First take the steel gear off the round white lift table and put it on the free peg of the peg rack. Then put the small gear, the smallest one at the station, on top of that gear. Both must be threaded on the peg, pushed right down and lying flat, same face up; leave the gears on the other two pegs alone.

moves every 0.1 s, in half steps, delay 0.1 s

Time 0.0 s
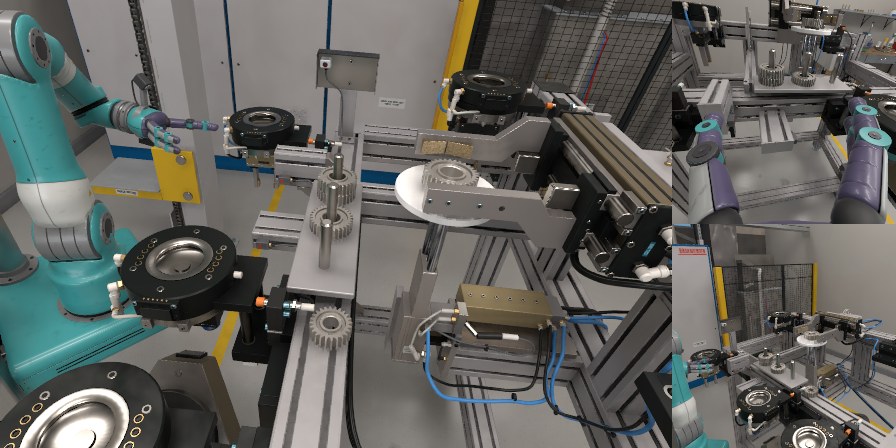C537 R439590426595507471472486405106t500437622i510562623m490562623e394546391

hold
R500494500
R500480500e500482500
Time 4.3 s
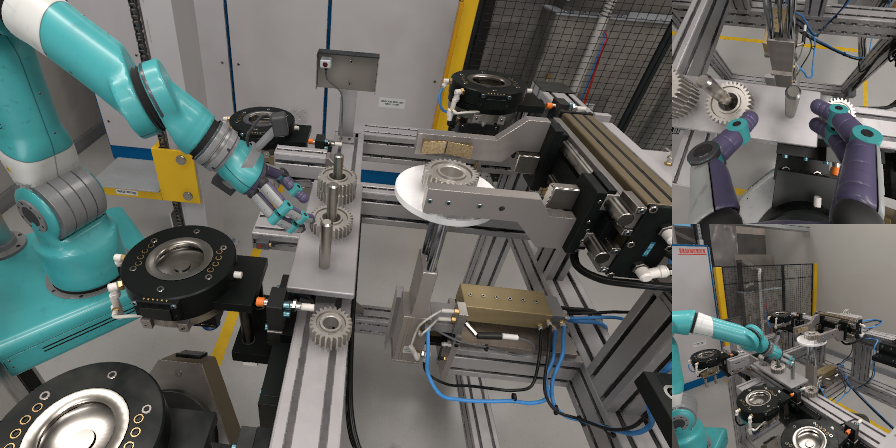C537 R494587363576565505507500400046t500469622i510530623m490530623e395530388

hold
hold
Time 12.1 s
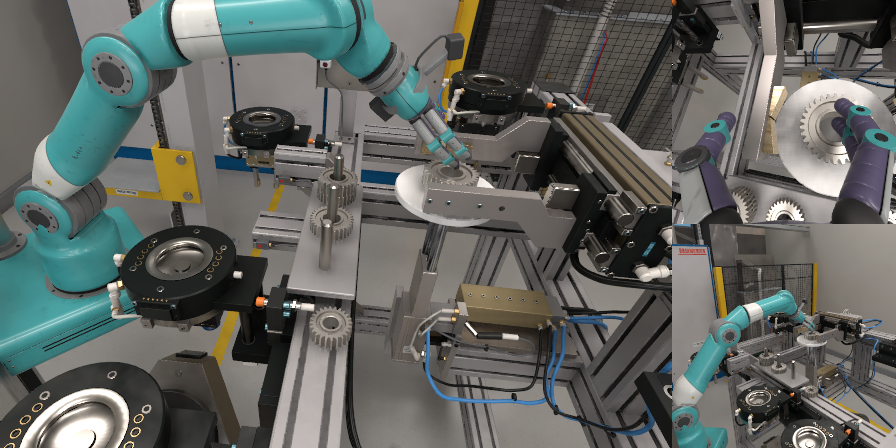C537 R544565381575564517509516402088t500449622i510550623m490550623e439545381

R477506510
R468500513
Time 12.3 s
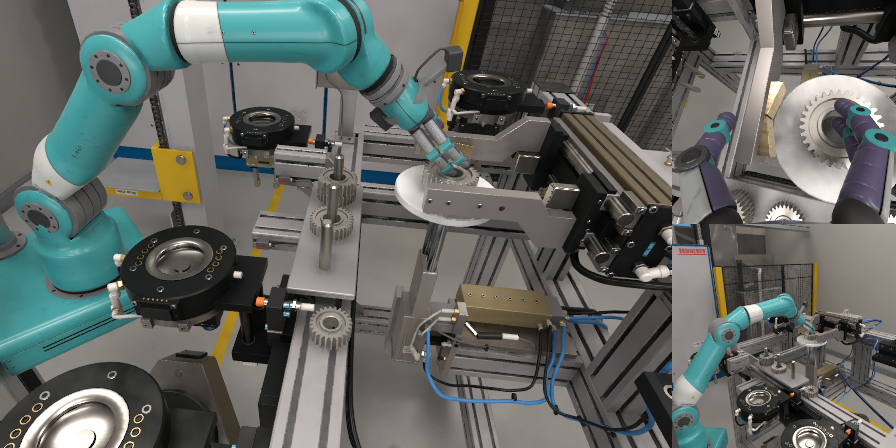C537 R543566382575564517509516402088t500449622i510550623m490550623e437544382

R466502513
R466504513
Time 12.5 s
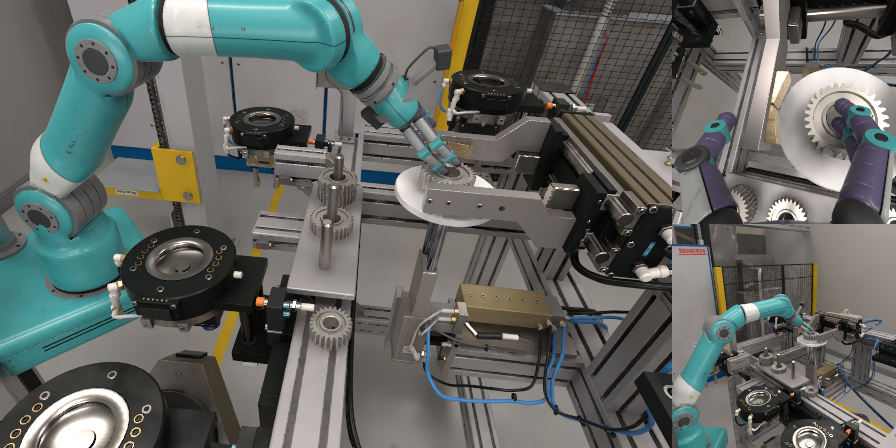C537 R539566383575564517509516402088t500449622i510550623m490551623e431540383

R466504513
R471502511
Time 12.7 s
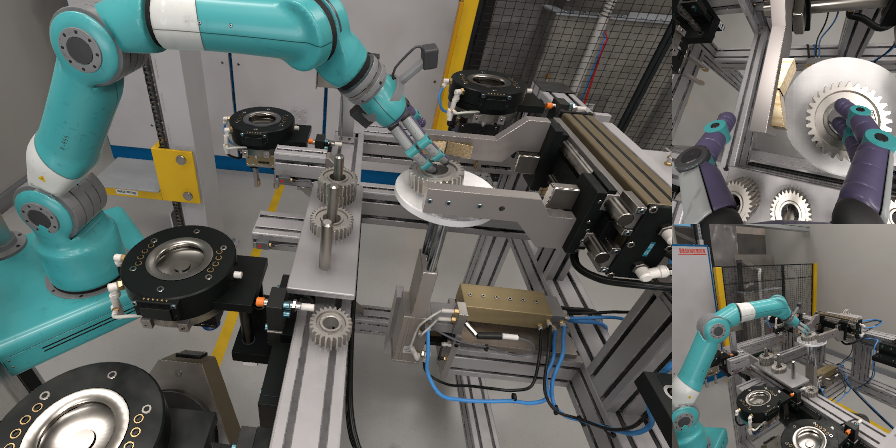C537 R536567385575564517509516402088t500449622i510550623m490551623e427538384

R473500509498500500500
R484482502492496497500
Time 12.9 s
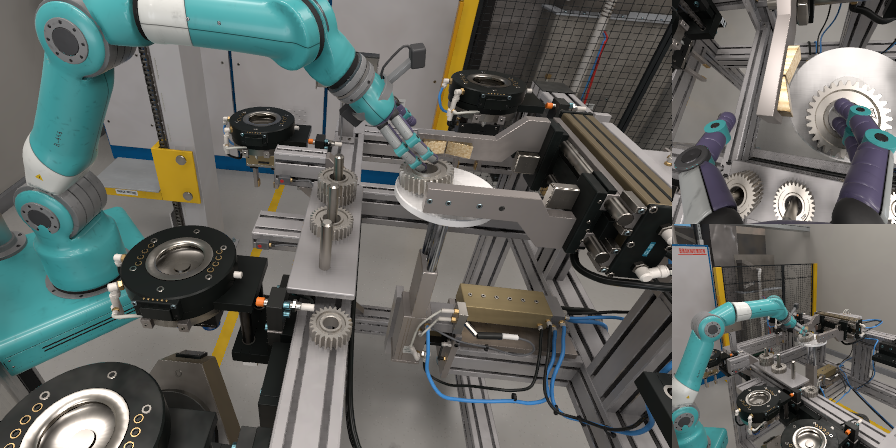C537 R533567386575564517509516402088t500449622i510550623m490551623e424536385

R493464491485490494500
R494468463479486494500
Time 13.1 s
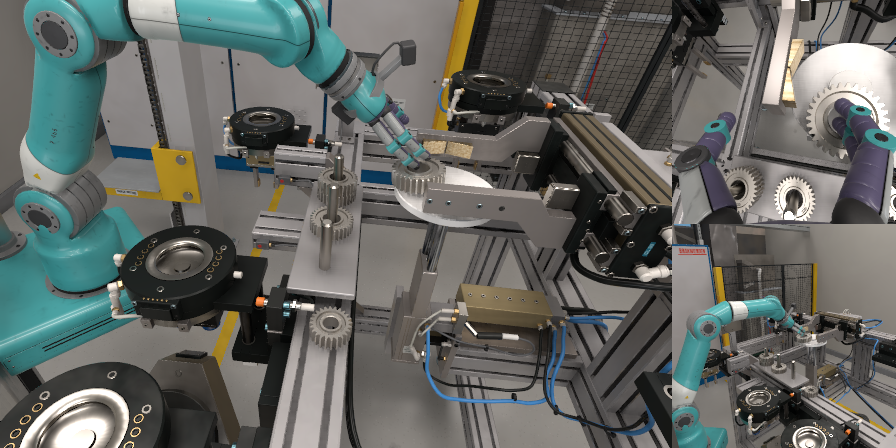C537 R531566386576563516510513401088t500449622i510550623m490551623e423536385

R490480439475484491500
R490490439479486492500
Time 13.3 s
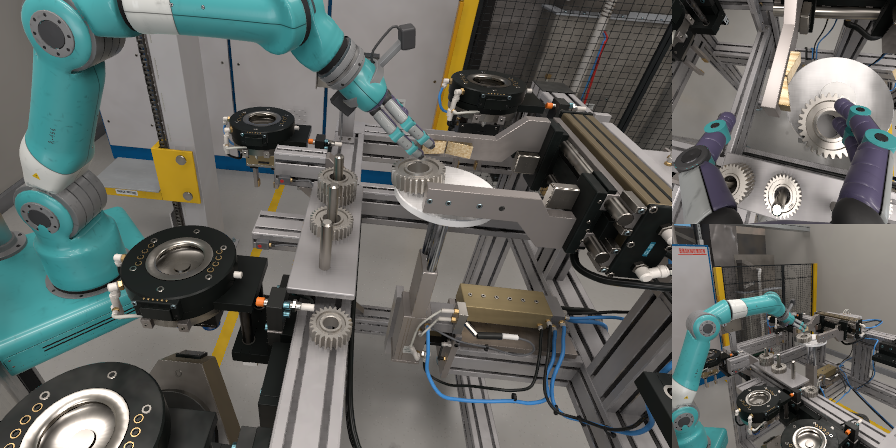C537 R530561381577562515517503402088t500449622i510550623m490551623e422536383

R493494455485490494500
R496498477
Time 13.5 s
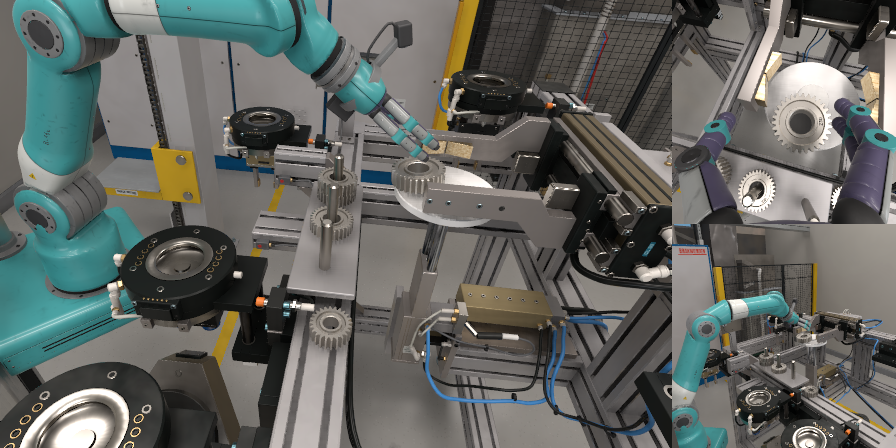C537 R529561375578561514522495403088t500449622i510550623m490551623e422536381

hold
R500500500498500500500
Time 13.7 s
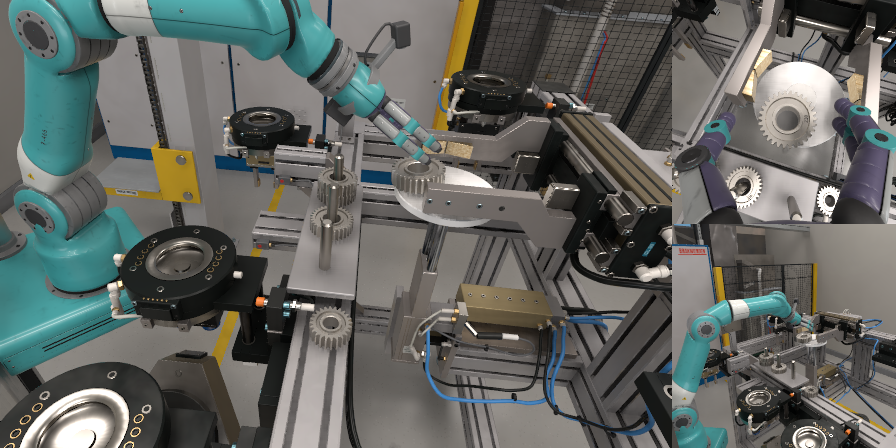C537 R529560373578561514523493403088t500449622i510550623m490551623e422536381

hold
R502502500
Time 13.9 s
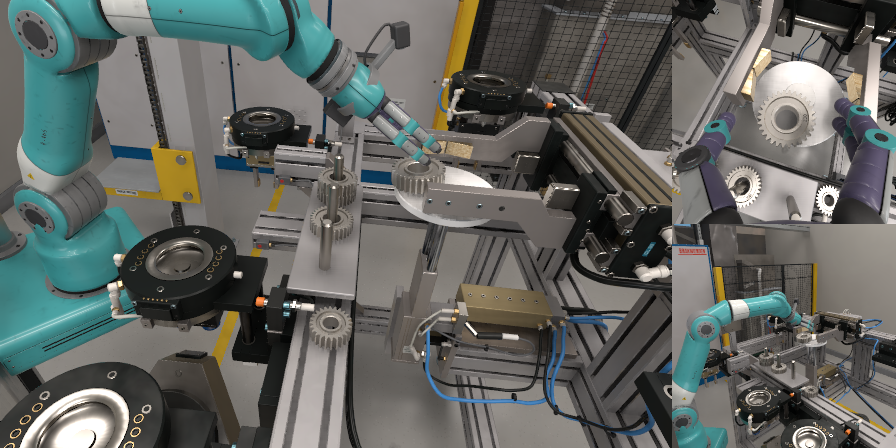C537 R529560373578561514523492403088t500449622i510550623m490551623e422536381

R506520499504506500500
R510538499506512499500
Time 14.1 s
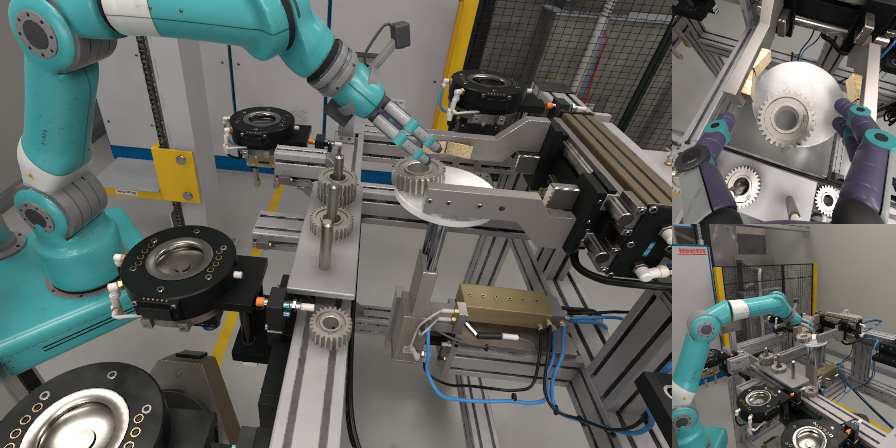C537 R529560373578561514523492403088t500449622i510550623m490551623e422536381

R514546499504512498500
R512544499502510500500t500507500i500495500m500495500
